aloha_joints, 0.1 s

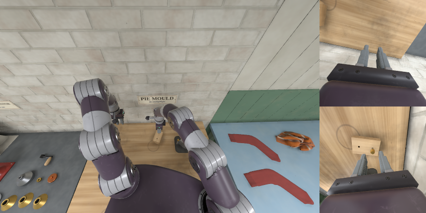R joints -39 61 12 65 0 42 116, 454 134 947, 0 0 -100, 97 23 0, 36. L joints 35 25 26 93 0 35 -16, 386 417 1044, -1 -1 -100, -33 94 0, 26. Torso joints 833. Base. Camera 20 22 1709, 66 16 -74, 24 -97 0
[0.611, 0.442, 0.462, 1.631, 0.003, 0.614, -0.274, 0.28, -0.685, 1.057, 0.207, 1.142, 0.000, 0.736, 2.022, 0.38, 0.833, 0.000, 0.000, 0.000]

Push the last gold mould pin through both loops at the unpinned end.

[0.610, 0.442, 0.461, 1.630, 0.003, 0.615, -0.274, 0.28, -0.683, 1.127, 0.209, 1.095, 0.000, 0.715, 2.019, 0.34, 0.833, 0.000, 0.000, 0.000]
